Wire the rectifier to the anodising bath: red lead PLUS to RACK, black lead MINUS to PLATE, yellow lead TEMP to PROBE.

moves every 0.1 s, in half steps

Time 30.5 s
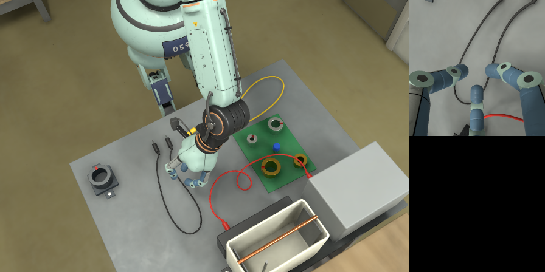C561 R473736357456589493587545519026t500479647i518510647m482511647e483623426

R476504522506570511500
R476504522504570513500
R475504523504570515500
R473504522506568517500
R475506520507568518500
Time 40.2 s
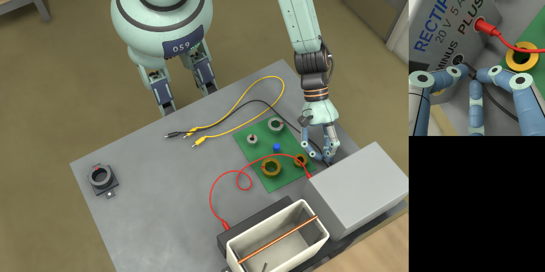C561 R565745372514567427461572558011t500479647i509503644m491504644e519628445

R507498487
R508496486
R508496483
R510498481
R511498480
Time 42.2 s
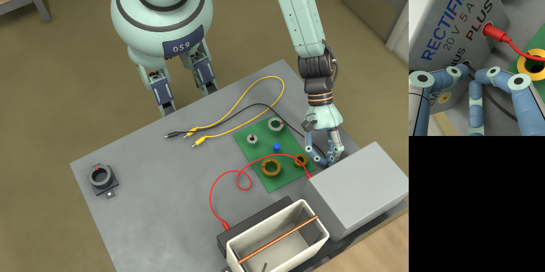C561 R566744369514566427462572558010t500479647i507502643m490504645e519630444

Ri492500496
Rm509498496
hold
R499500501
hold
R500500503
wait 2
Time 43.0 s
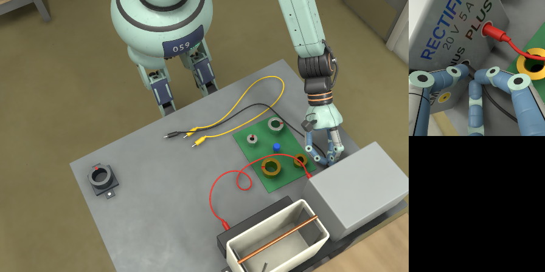C561 R566745369514566427462572558009t500479647i506502642m490503645e519630444

Ri513510504m491508502
Ri515512505m489509502
Ri517512505m488510502
Ri507504502m494504501
R500498500i500499500m499500500
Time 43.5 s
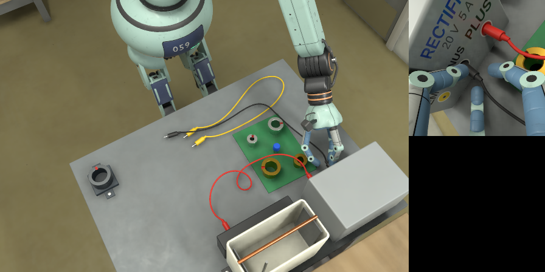C561 R566745369514566427462572558030t500479647i521513647m480512647e519630444

R496486504m502498500
R493472510
R486458517500502500500i498499500
R473454522501508499500
R454464525503522497500
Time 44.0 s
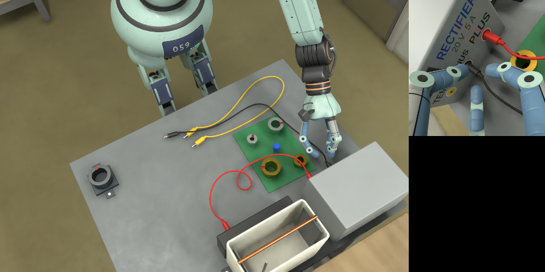C561 R563736373513567426463572559027t500479647i518511647m481511647e516622447

R434480528506538497500
R417492531506548497500
R404500533506556494500
R399506533504558493500
R397506534504560493500
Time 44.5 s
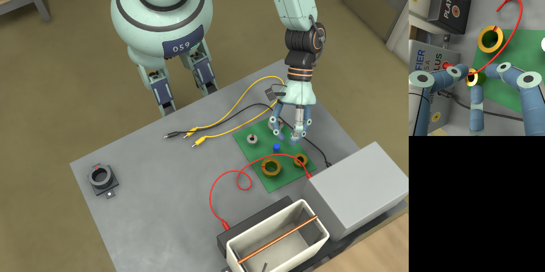C561 R543734380488570429492570571026t500479647i518510647m481511647e512616451

R399504533504560493500
R399504533504560493500
R399504533503558494500
R397506534501558493500
R399506533500558492500
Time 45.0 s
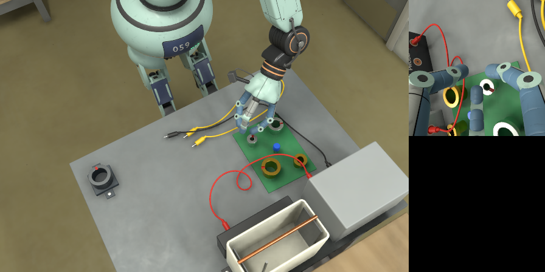C561 R512735391457574448538567564026t500479647i518510647m481511647e507613450

R397506531500560492500
R397504531498560493500
R400506531498556493500
R413514527498548493500
R428522520499538496500
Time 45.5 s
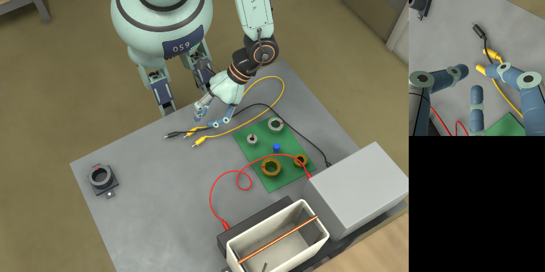C561 R485738400443577472569563535026t500479647i518510647m481511647e498610446

R451528511499524499500
R472528503500512500500
R489518500
hold
hold
hold
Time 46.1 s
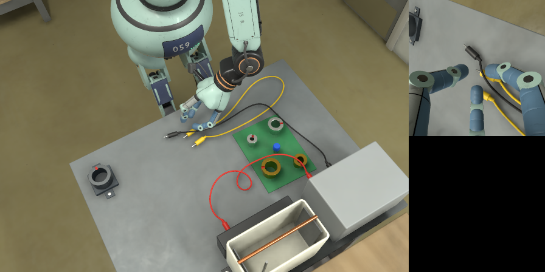C561 R478743401441578479573563526026t500479647i518510647m481511647e497613441

hold
R501500499
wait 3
R496504496499512504500t500502500i497498499m503498499
R491508494497522506500t500507497i491495496m509495496
R490510493499528507500t500503499i496498498m504498498
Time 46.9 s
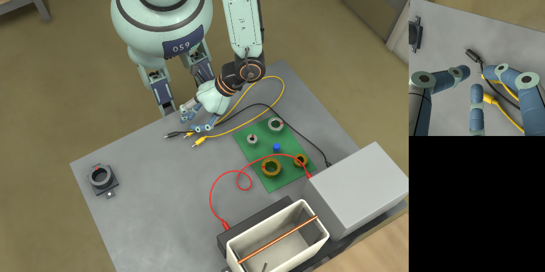C561 R477744400437576485574565517016t500483645i513508645m486508645e497616439

R490508493499528507500t500507497i491495496m509495496
R490510493499528507500t500499501i500500501m499500501
R487510493499526507500t500503499i495497498m505497498
R480516495500516506500t500496502i506503503m495503503
R476522499
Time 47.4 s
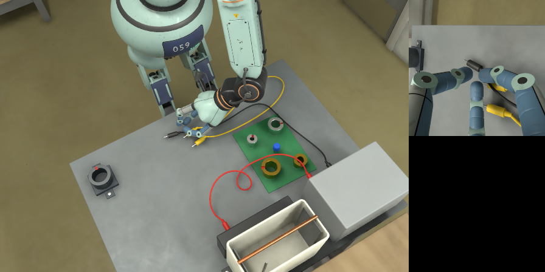C561 R473747399431572498572569502012t500484645i511507645m488507645e498623433

R479522499
R486520500
R494518500
R497514500
R500508500
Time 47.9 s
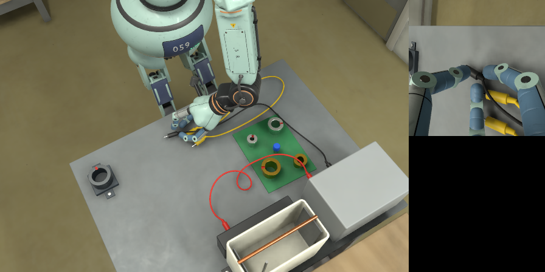C561 R470752399430572498572570502020t500482646i515509646m485509646e498626430

hold
hold
hold
hold
hold
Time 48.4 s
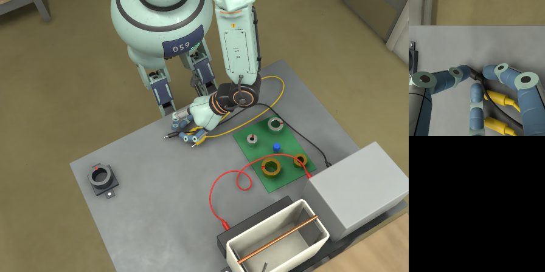C561 R470752399431572498572569502020t500482646i515509646m485509646e498626430

R499496496
R497492492
R493502493
R491514497
R494518500
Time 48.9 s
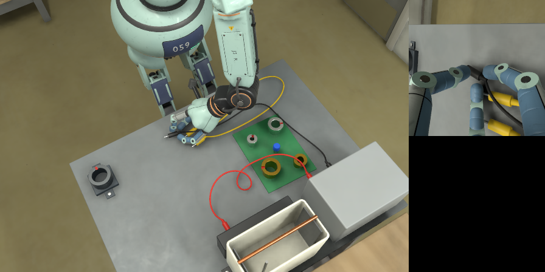C561 R469753398431572498572570502020t500482646i515509646m485509646e497627429

R499514499
R500510500
Ri500503501
Rm499504501
Ri500505501m499505502
Rt500497501i491498500m509498500
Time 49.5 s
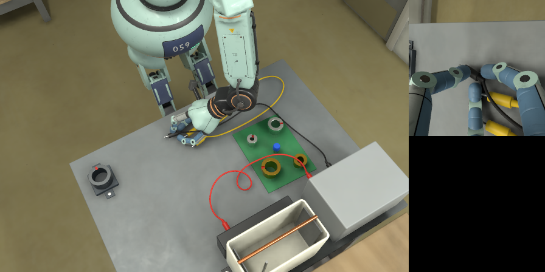C561 R469754398431572498572569502018t500482646i515506646m485506645e497628428

Rt500497500i485495493m514495493
Ri487496493m513496493
Ri492500496m508499496
Rm507501498
Rm506502498
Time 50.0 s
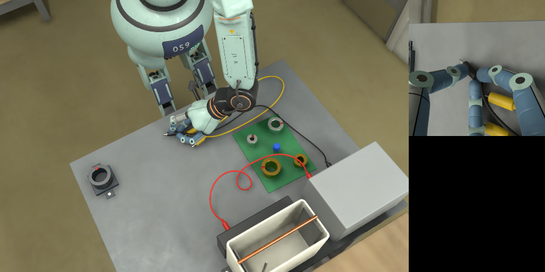C561 R469755398431572498572570502011t500479646i509503644m491503644e497629428

Rm506500497
hold
hold
hold
R500488500
R500472500
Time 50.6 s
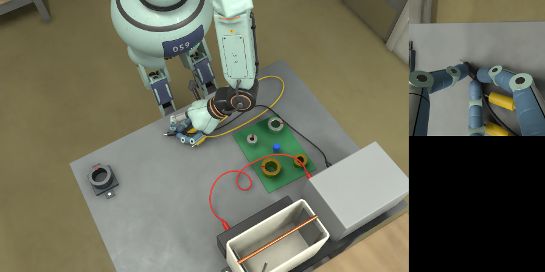C561 R469754398431572498572569502011t500479646i509504644m491504644e497628428

R503460497500498497500
R506456491501494493500
R510462479504482484500
R516470463508470474500
R525478449509456467500
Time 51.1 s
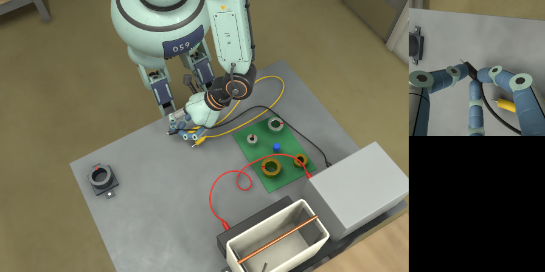C561 R471744393440580492579560514011t500479646i509504644m491504644e491617435

R529484439508446463500
R531486433504442465500
R531486430498438467500
R530486434494440475500
R529488439491442480500
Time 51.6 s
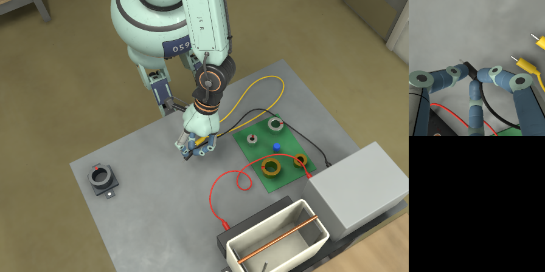C561 R480740375477593470573537558011t500479646i509504644m491504644e482609439

R527490446488448483500
R525492449488452486500
R525494454487456490500
R528496457486456492500
R529498464486454492500
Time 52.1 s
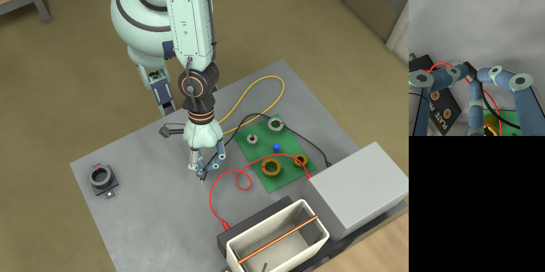C561 R488738361504590456545538581011t500479646i509504644m491504644e477610437

R532500467484454493500
R536500468480456495500
R539502471479454496500
R546508475476450496500
R555512481474446495500
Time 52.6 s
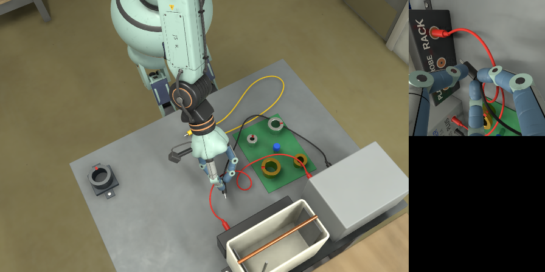C561 R500739353529580447509552585011t500479646i509504644m491504644e476614431

R559516485473450496500
R563518489473456496500
R561520495480468497500
R557518499489482497500
R544516501
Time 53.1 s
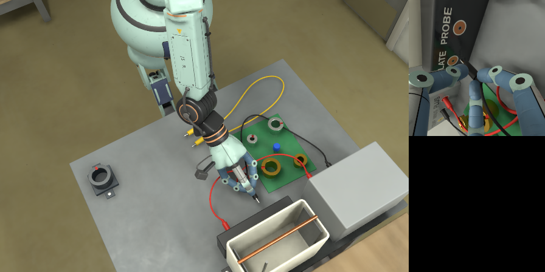C561 R514742350548569446484567572011t500479646i509504644m491504644e479623425

R531512502
R516506501
hold
hold
hold
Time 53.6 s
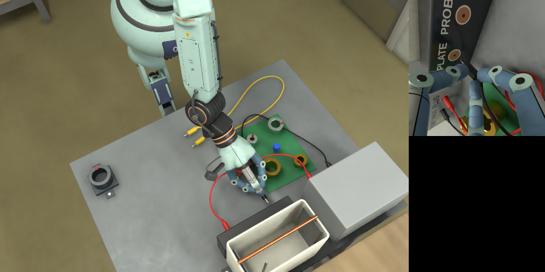C561 R520744350549568446483568571011t500479646i509504644m491504644e482625424

hold
R508500494497502497500
R514500488493502496500
R513502487
R508502489
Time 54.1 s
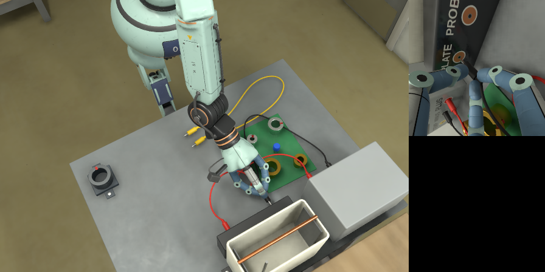C561 R522744348550566443485571569011t500479646i509504644m491504644e483626424

R508498486
R507496484
R507496484
R510496481
R511498480
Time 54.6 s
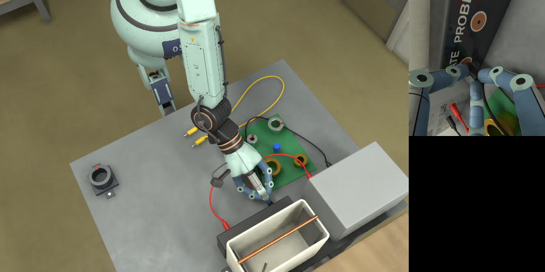C561 R524744345550566444485570569013t500479646i509506644m491506644e483627423

R511498480
R510498481i493495496m506495496
R510500484
hold
Ri494494497m507493497
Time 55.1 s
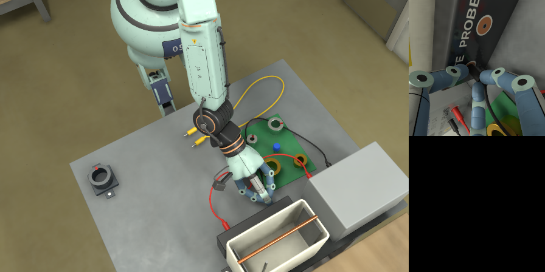C561 R525743343549566444485570570015t500479646i508509644m490509644e484628423

hold
hold
R504502496
R500504503
R497504506
R497502506
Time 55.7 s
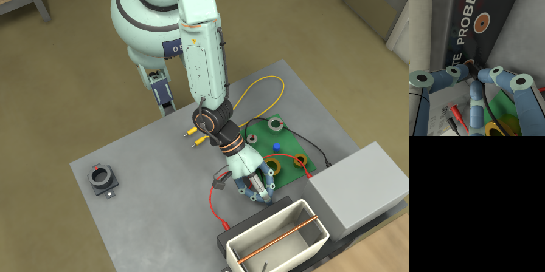C561 R525744344550566444485570569012t500479646i509505644m491505644e483628423

Ri493498497m507498497
R497500503i492499496
Ri490499495m509499496
R499500501i490498495m510498495
Ri509506502m492506502
Ri514509503m489508502
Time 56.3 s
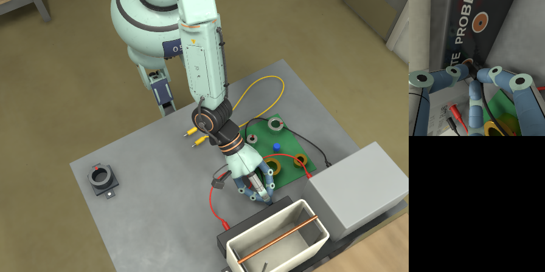C561 R524744345550566443485571569015t500479646i510506644m488506645e483628423

Ri515509503m488509502
Ri507504501m494504501
R500498500i500500501m499500500
R497486506i497498500m502499500
R495472511500502500500
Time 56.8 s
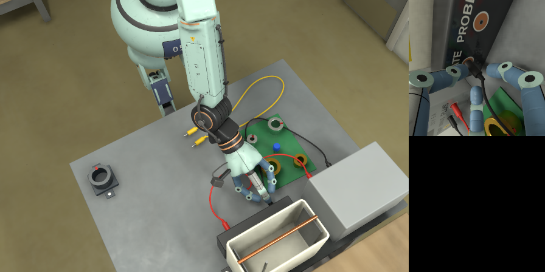C561 R524742345550566443485571569028t500479646i519511647m481511646e483626423

R490458519503504500500
R486454526507506501500
R482462536517516503500
R478478546527526504500
R477490550531532505500
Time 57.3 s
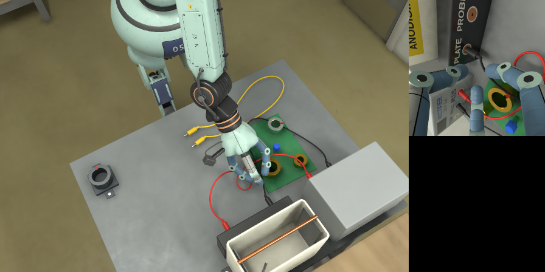C561 R519733355540575447496559580026t500479646i518510647m482511646e482615433

R478498548530536507500
R478502546526536508500
R481504546521534510500
R481502543520534511500
R481504546517534511500
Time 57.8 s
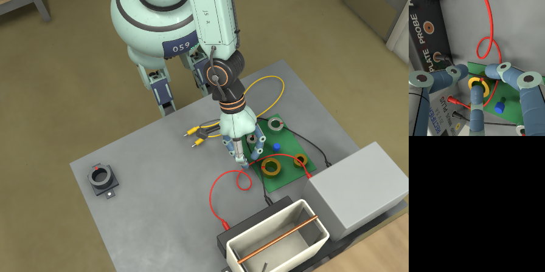C561 R513734367518587455520542589026t500479646i518510647m482511646e484608441

R481504543514532511500
R481504543510534513500
R481504546506536514500
R481506548504538515500
R475508557502544521500
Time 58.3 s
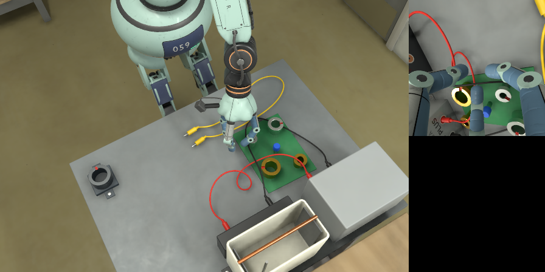C561 R507735380492591460544539581026t500479646i518510647m482511646e488605446

R470508568496548527500
R467508574488548530500
R464508577481548534500
R468514564478538531500
R472522549476526527500
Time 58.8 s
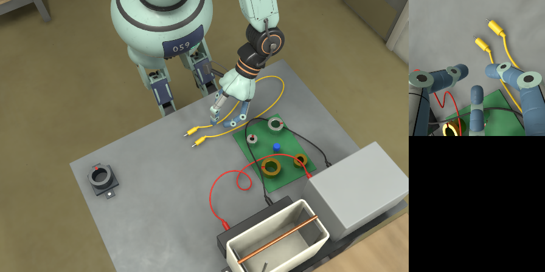C561 R497738398453578458557563552026t500479646i518510647m482511646e500608449

R479528524483514517500
R486530509492506509500
R492520500497502503500
R497508500
hold
hold
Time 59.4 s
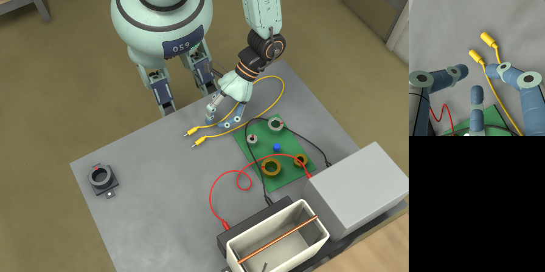C561 R494743400446572456555570545026t500479646i518510647m482511646e506615446

R487522485t500503500i497499500m503498500
R475542471t500504499i494496498m505497498
R473542471t500503500i498499500m502498500
R477530478t500506498i492495496m507496497
R484522488t500499501i500500501m498501501
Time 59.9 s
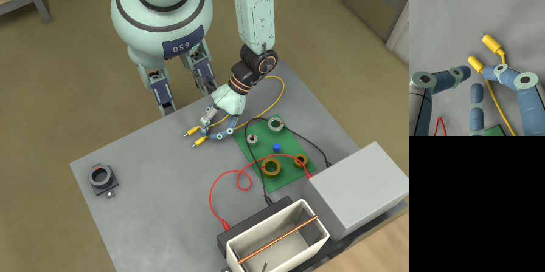C561 R489751395446572456555570546017t500483646i514508646m486508645e506622439

R490520493t500499501i502501501m499501501
R496518496
R499514499
R500508500
Ri501503501
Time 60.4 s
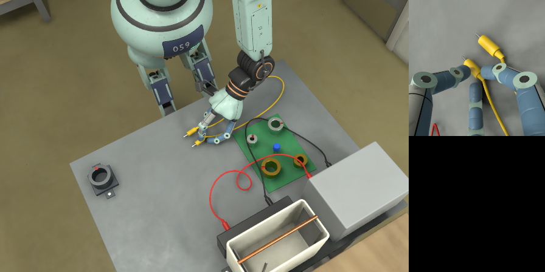C561 R488754394446572456556570545017t500482647i515506646m486506645e507625437

Ri502504501m498504502
Ri502505501
Rt500497500i491497499m508497500
Ri486495493m514495493
Rm513496493
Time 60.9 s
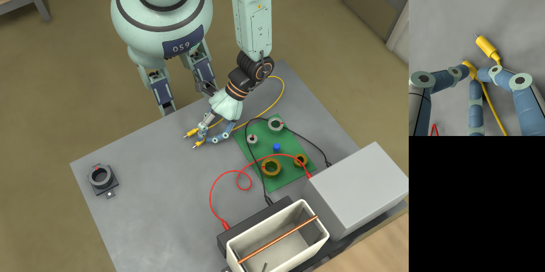C561 R487755394446572456556570545010t500480647i509503644m491503644e507625437

Ri490497494m510497494
Ri491500496
hold
hold
Ri492500496
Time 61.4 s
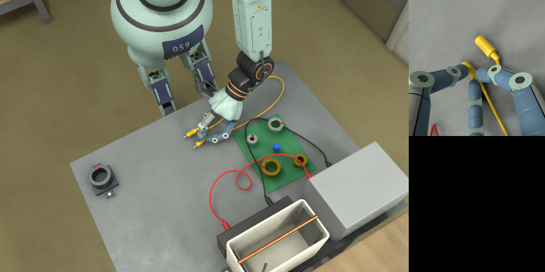C561 R487755394446572456555570546010t500479647i509502643m491503643e507625437

hold
hold
R496488504
R490476510
R488458516500498500500
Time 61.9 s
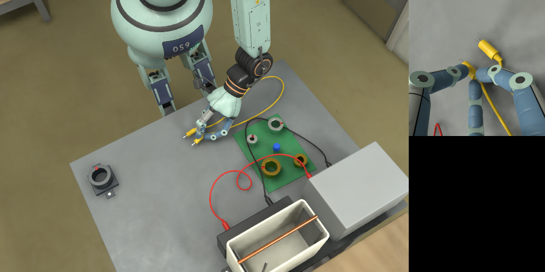C561 R486751395446572456555570546010t500479647i509502643m492503643e506623438

R486444520500496500500
R490426524500488500500
R496412527500480500500
R505402530499474501500
R517398528499470501500
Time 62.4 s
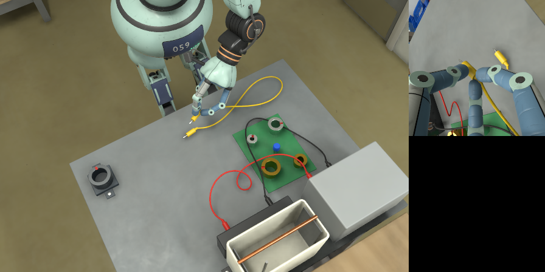C561 R486728402455571447547570554010t500479647i509502643m492503643e495604453

R536402521499468501500
R551410513499466501500
R569422506500466503500
R583436497500468503500
R596450490499468501500
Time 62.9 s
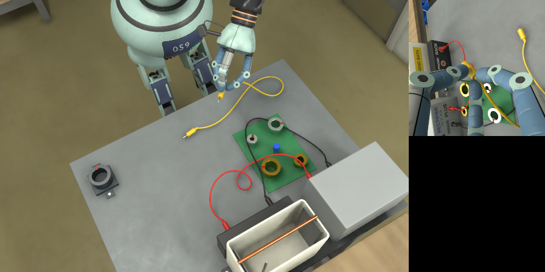C561 R504707404472571435527571565010t500479647i509502643m492503643e483591473

R603462486499470499500
R607474484499470499500
R609488480499468501500
R609502477499468501500
R607514476499468499500
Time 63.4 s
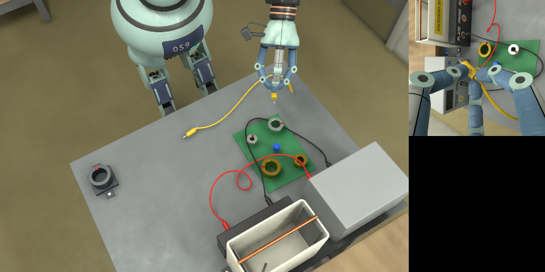C561 R534703398492570429507572569010t500479647i509502643m492503643e489592472

R601532476499466499500
R596546476499466499500
R589560475497466497500
R582570473497466497500
R575582475499464499500
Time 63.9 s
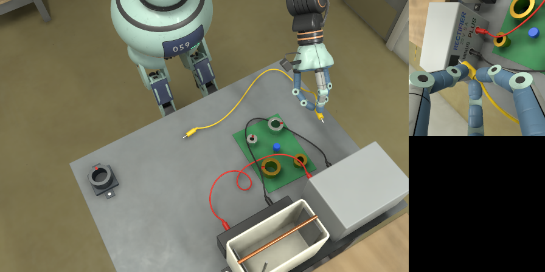C561 R559717391514568428486573567010t500479647i509502643m492503643e504603463

R568588476500466497500
R562590476500468497500
R553586477500472497500
R543578475501480499500
R529564473500488500500
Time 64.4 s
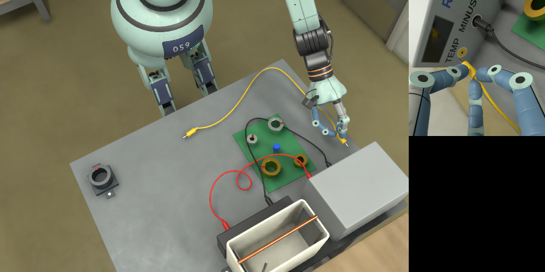C561 R574739385531568434470573562010t500479647i509502643m492503643e516620451

R518548476
R510532484
R503516491
hold
hold
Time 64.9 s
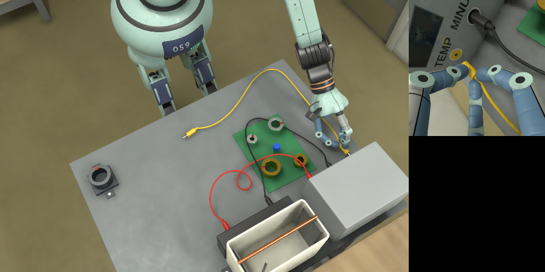C561 R576745382532568434470573561010t500479647i509502643m492503643e520627447

R500500500
R501500499
R504502493
R508504486503502500500
R508504486
R508500489
